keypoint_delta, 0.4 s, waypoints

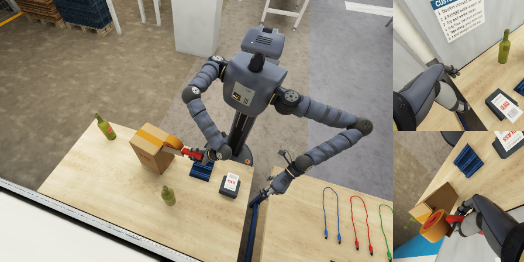R -20 902 458, -94 21 28, 23 97 5, 16, tips 18 29 124, 20 61 125, 4 59 123, -13 54 118, -20 31 90. L 367 959 292, -35 93 8, 59 15 79, 80, tips 15 1 124, 24 -94 126, 6 -94 125, -10 -40 66, -21 -39 59. Base. Camera 1320, 1 84 55, 100 -1 0

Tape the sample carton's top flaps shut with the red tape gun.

R494502503503508502494478501t498542479i500477490m500490496r501494498l502500498 L500499501502502503497500496t501499500i500500500m500500500r500500500l500500500 B500500500
